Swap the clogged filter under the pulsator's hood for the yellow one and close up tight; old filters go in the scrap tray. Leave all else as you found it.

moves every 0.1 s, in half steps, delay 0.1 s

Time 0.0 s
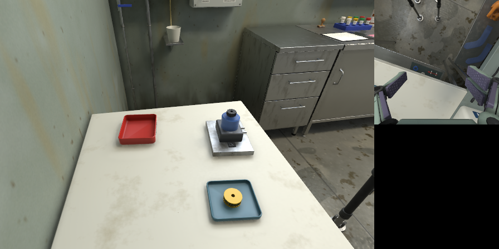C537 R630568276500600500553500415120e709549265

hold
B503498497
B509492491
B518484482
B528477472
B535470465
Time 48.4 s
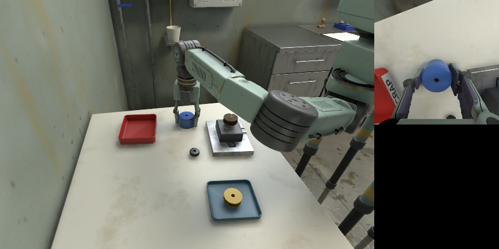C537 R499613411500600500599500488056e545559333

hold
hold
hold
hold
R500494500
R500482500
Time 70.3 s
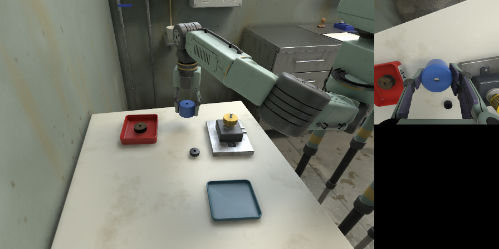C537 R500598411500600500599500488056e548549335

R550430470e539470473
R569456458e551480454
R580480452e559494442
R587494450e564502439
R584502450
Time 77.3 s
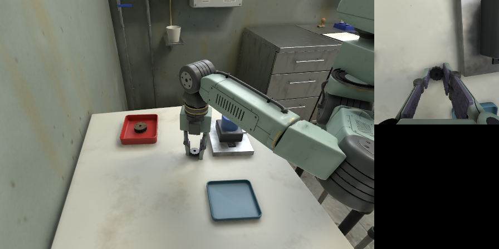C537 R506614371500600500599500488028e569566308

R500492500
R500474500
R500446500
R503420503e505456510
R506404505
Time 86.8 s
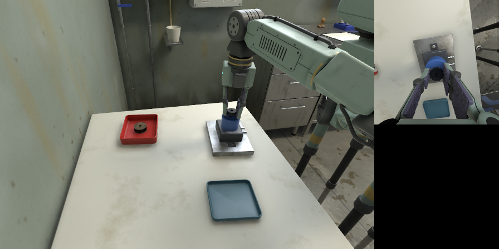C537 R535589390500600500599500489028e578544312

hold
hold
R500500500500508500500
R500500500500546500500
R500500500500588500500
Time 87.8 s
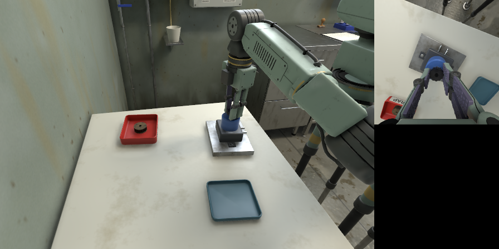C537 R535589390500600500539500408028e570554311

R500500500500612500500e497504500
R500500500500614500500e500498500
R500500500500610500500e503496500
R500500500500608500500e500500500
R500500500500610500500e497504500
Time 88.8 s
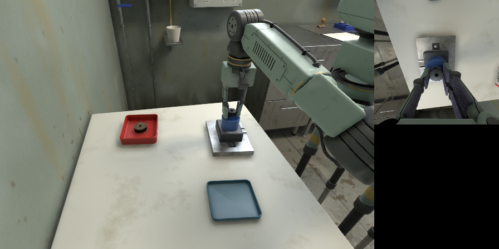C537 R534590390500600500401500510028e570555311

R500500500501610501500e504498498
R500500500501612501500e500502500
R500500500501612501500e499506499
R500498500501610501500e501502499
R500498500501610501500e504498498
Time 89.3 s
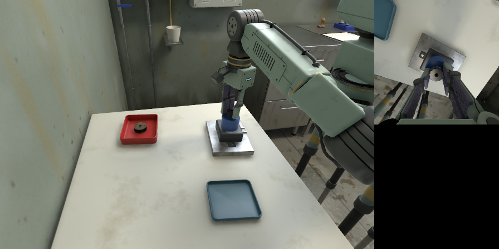C537 R534590390500600500458500591028e570555311

R500498500501610501500e501502499
R500498500501610501500e499506499
R500498500500612500500e501502499
R500498500500604500500e492514500
R500498500500566500500
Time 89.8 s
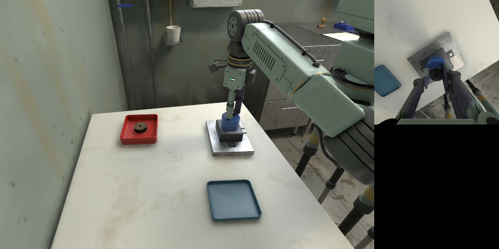C537 R534590390500600500555500583027e570555311

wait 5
R501496499
hold
hold
R501496499500500500510
hold
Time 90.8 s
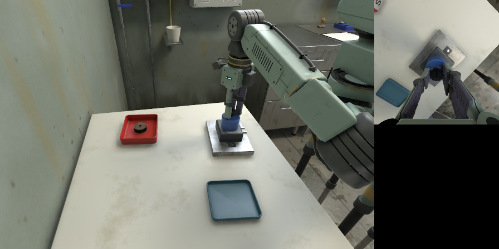C537 R534590390500600500570500571027e568558311

hold
hold
R499500501501476499500e513482498
R500500500501432499500
R500500500500400500500e543440501
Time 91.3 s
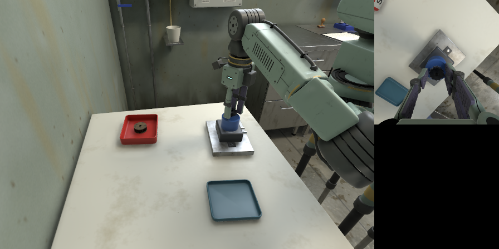C537 R534589390500600500560500580038e571553311

R500502500500390500500
R500500500500388500500e527466503
R500500500500390500500e506494500
R500500500500392500500e497506497
R500500500500390500500e499502499
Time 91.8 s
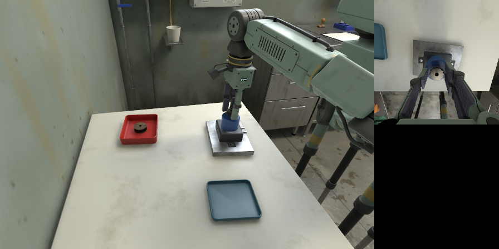C537 R535589390500600500473500596038e576546312

R500500500500388500500e504496498
R500500500500390500500e503496500
R500500500500390500500e500500500
R500500500500388500500e501500499
R500500500500388500500e497506497
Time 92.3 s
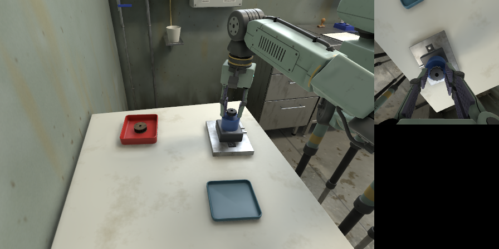C537 R535589390500600500404500527038e577545312

R500500500500390500500e499504499
R500500500500390500500e500500500
R500500500500388500500e500500500
R500500500501390499500e501500499
R500500500501390499500e506494500
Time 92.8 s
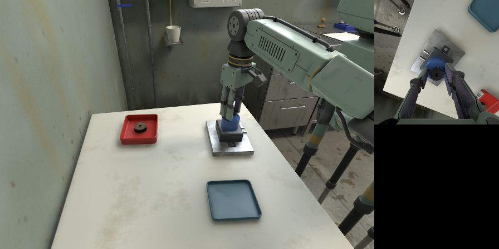C537 R535589390500600500429500430038e576546312

R500500500500390500500e501498499
R500500500500390500500e496506499
R500502500500390500500e496508499
R500500500500388500500e500502500
R500500500500390500500e504494501
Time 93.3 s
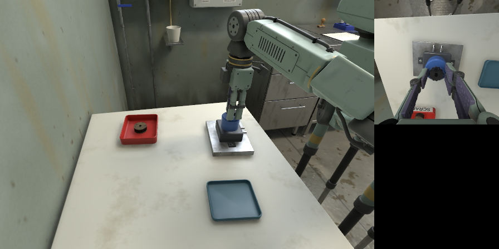C537 R535590390500600500524500403038e576546312

R500500500500390500500e503496500
R500500500500392500500e499502499
R499500501500390500500e507490501
R500500500500416500500e509488502
R500500500500458500500
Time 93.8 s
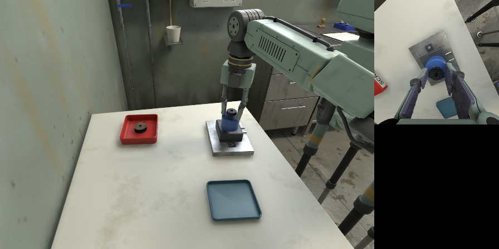C537 R534589390500600500598500479038e578544312

hold
hold
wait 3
R500502500
hold
hold
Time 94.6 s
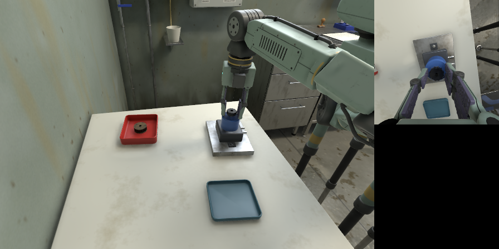C537 R535590390500600500599500488038e578544312

hold
R500500500500500500462
hold
hold
hold
hold
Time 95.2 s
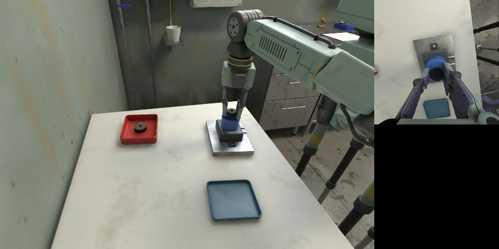C537 R534590390500600500599500488029e578544312

hold
hold
hold
R501500499500524500500
R501500499500568500500
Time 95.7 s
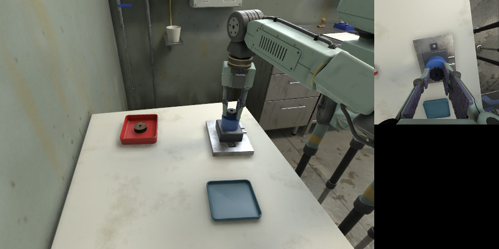C537 R534590390500600500599500486028e578544312

R501500499500600500500
R501500499500612500500e465550497
R501500499500610500500e483524501
R501500499500612500500e494508500
R501500499500612500500e503498500
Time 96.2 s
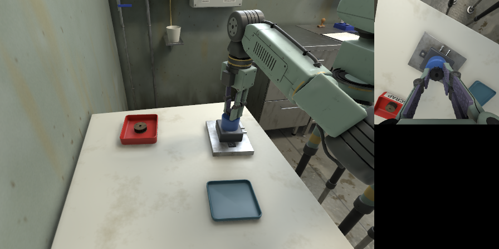C537 R534590390500600500548500412028e570554311

R501500499500610500500e503498500
R501500499500610500500e499504499
R501500499500614500500e500500500
R501500499500610500500e503496500
R501500499500610500500e503498500
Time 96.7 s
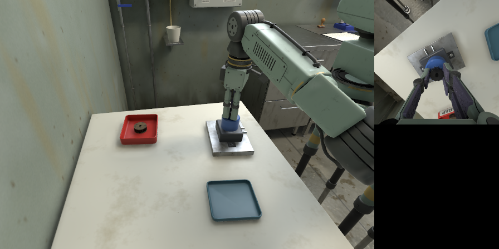C537 R535590390500600500441500420028e570554311

R501500499500610500500e499504499
R501498499500610500500e500500500
R500498500501610501500e504496498
R500498500501612501500e503498500
R500498500500610500500e499504499
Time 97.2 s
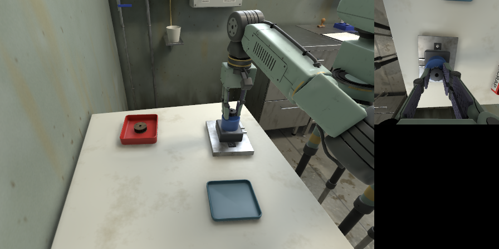C537 R535590390500600500401500511028e570554311

R500498500501608501500e500504500
R500498500501610501500e504498498
R500498500501610501500e501500499
R500498500501612501500e499504499
R500498500501612501500e500502500
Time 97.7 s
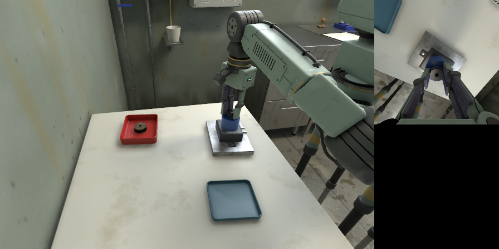C537 R535590390500600500448500586028e570555311

R500498500501612501500e504498498
R500498500501610501500e501502499
R500498500501610501500e496510499
R500498500500612500500e496508499
R500498500500586500500e497504500
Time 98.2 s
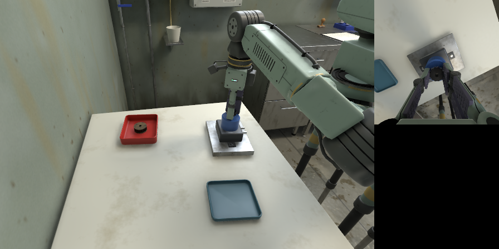C537 R534590390500600500548500588028e570555311

R500498500500540500500
R501498501500512500500
hold
hold
R500498500500500500510
hold
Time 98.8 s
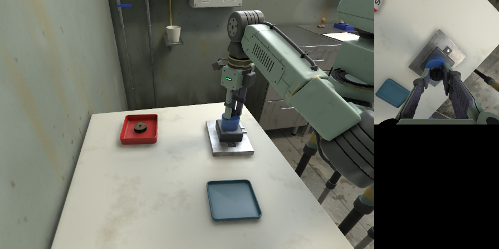C537 R534590390500600500571500571027e569556311

hold
hold
R500500500500476500500e513484498
R500500500500432500500e531458499
R501500499500400500500e544440503
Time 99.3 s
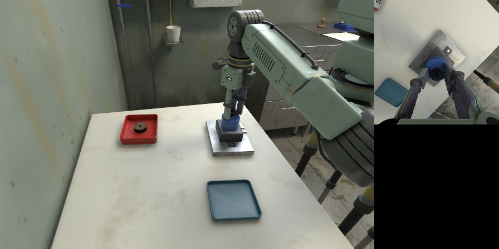C537 R534590390500600500560500580038e572552311

R501500499500390500500e537450504
R500500500500392500500e513484501
R500500500503388500500e503498500
R500500500503388500500e501502499
R500500500500388500500e499502499
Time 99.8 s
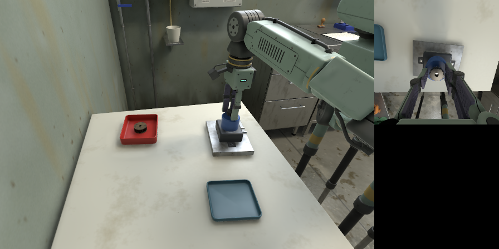C537 R535590390500600500474500597038e576546312

R500500500500390500500e499500501
R500498500500390500500e504494501
R500500500500390500500e503494503
R500500500501390499500e499500501
R500500500501390499500e493510499
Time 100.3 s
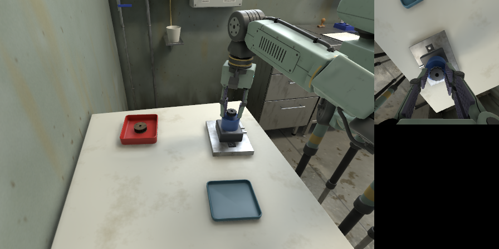C537 R535590390500600500403500526038e577545312

R500500500500390500500e494506500
R500500500500390500500e501496501
R500500500500388500500e501496501
R500500500500388500500e500500500
R500500500501388499500e500500500
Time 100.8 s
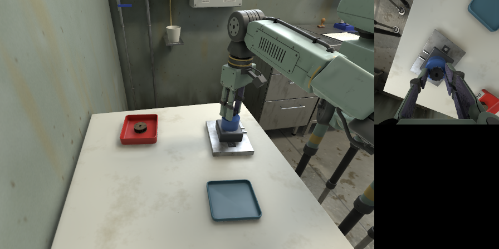C537 R535590390500600500436500423038e576546312

R500500500501390499500e504494501
R500500500500390500500e500500500
R500500500500388500500e494506500
R500500500500390500500e494508500
R500500500500392500500e500502500
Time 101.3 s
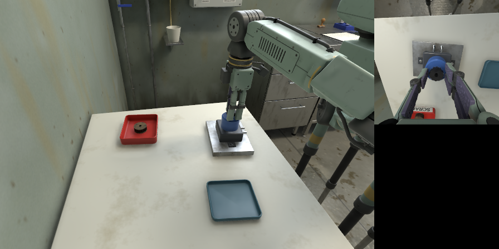C537 R535590390500600500524500403038e576546312

R500500500500390500500e504494501
R500500500500390500500e503494500
R500500500500388500500e506492500
R500500500501416499500e503498500
R500500500500458500500
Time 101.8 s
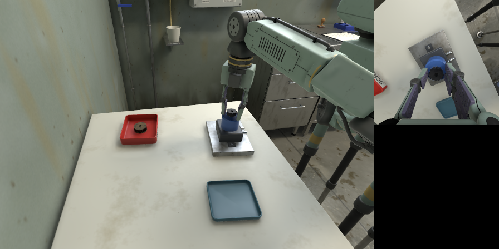C537 R535590390500600500598500479038e577545312

R500500500500490500500
hold
hold
R500500500500502500462
hold
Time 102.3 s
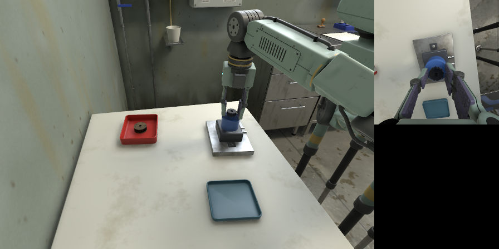C537 R535590390500600500599500488037e577545312

hold
hold
hold
hold
hold
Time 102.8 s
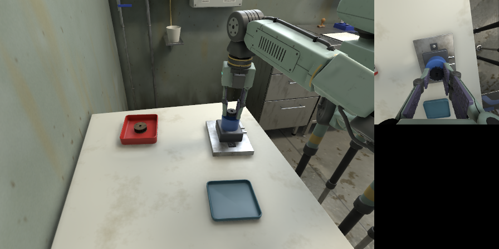C537 R534590390500600500599500488028e577545312

hold
R503500500500524500500
R503500500500568500500
R503500500500602500500
R503500500500612500500e469544498
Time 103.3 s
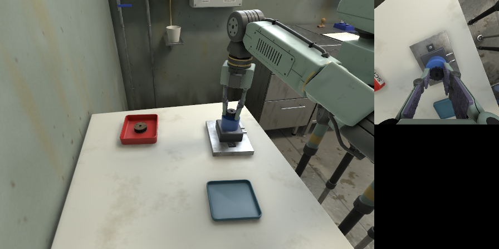C537 R534590390500600500585500448027e572552311

R501500499500612500500e489516500
R501500499500610500500e496508499
R501500499500612500500e499504499
R501500499500612500500e503498500
R501500499499612501500e503498500
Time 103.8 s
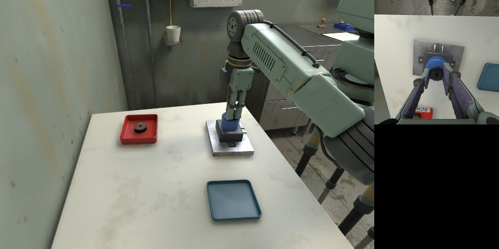C537 R534590390500600500510500400027e570555311

R501500499499614501500e499504499
R501500499500612500500e501500499
R500500497500610500500e504496498
R500500497500612500500e503498500
R499500499501612501500e499506499
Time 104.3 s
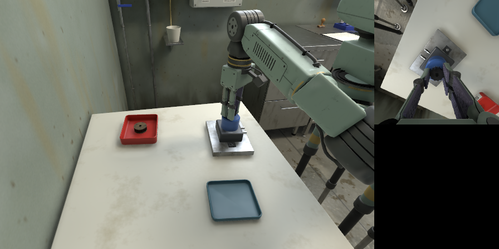C537 R535590390500600500419500442027e570555311

R499498499501610501500e500502500
R499498499501612501500e503496500
R499498499501610501500e503498500
R499498499501608501500e499506499
R500498500501612501500e499506499
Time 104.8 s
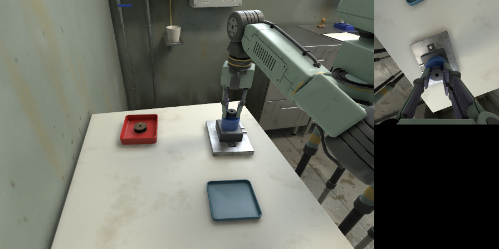C537 R535590390500600500408500539027e570555311

R500498500501612501500e503498500
R500498500501610501500e503498500
R500498500501612501500e500504500
R500498500501610501500e500502500
R500498500501610501500e504498498
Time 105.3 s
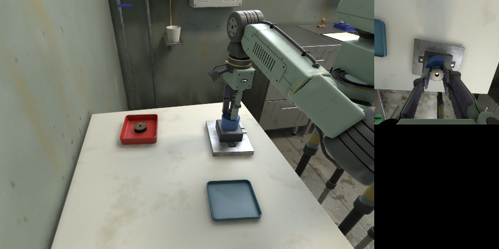C537 R535590390500600500498500600027e570555311

R500498500501610501500e501502499
R500498500501612501500e496510499
R501498501500588500500
R501498501500544500500e492512500
hold
